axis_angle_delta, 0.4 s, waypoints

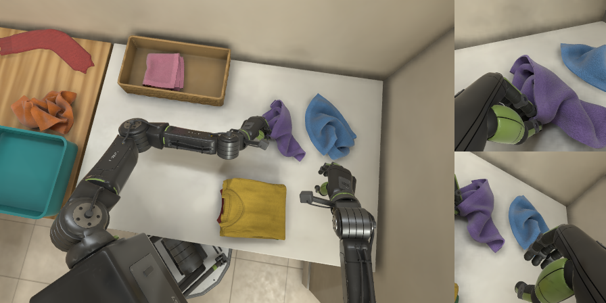R 599 -33 153, -4 6 -100, 84 54 0, 33, tips 15 23 124, 21 71 125, 4 71 125, -12 71 121, -27 73 109. L 589 183 27, 38 -42 -82, -74 -68 1, 0, tips 16 -38 125, 23 -50 126, 4 -49 126, -13 -46 122, -27 -49 109. Base. Camera 340 79 897, 11 16 -98, 82 -57 0

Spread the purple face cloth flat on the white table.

right position: 0.0 -0.4 0.2; rotation: 0.78 0.21 -0.59 1.3; gripper: 4.6; thumb: 0.0 -0.7 0.0; index: 0.0 0.6 0.0; middle: 0.0 0.7 0.0; ring: 0.0 0.7 0.0; little: 0.0 0.7 0.0
left position: 0.1 0.1 1.3; rotation: 0.41 -0.23 -0.88 0.9; thumb: 0.2 -2.8 -1.2; index: -0.3 1.6 -0.7; middle: 0.1 0.8 -0.4; ring: 0.0 -0.1 0.0; little: 0.0 0.0 0.0
base: 0.0 0.0 0.0
